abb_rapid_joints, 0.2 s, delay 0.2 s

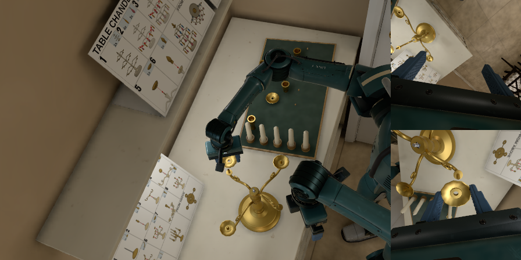R joints 98 36 -92 77 -84 94 -42, 548 -211 299, -1 -1 -100, 99 -11 0, 52. L joints 153 21 -121 78 -34 103 -133, 399 122 582, 0 0 -100, 0 100 0, 110. Torso joints 494. Base. Camera 525 443 1626, 7 -52 -85, -95 22 -21
T_ROB_R: MoveAbsJ [97.9,35.6,-92.0,76.9,-84.5,94.5,-42.3], vmax, fine, tool0;
T_ROB_R: g_MoveTo 52.5;
T_ROB_L: MoveAbsJ [153.4,21.1,-120.7,78.1,-34.4,102.6,-133.2], vmax, fine, tool0;
T_ROB_L: g_MoveTo 110.0;
Set_torso [493.6];
Set_base [0.0,0.0,0.0];

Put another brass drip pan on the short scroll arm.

T_ROB_R: MoveAbsJ [96.6,32.3,-92.2,73.5,-85.3,93.0,-42.5], vmax, fine, tool0;
T_ROB_R: g_MoveTo 42.6;
T_ROB_L: MoveAbsJ [153.3,21.2,-120.7,78.1,-34.3,102.6,-133.2], vmax, fine, tool0;
Set_base [-0.1,0.0,0.0];
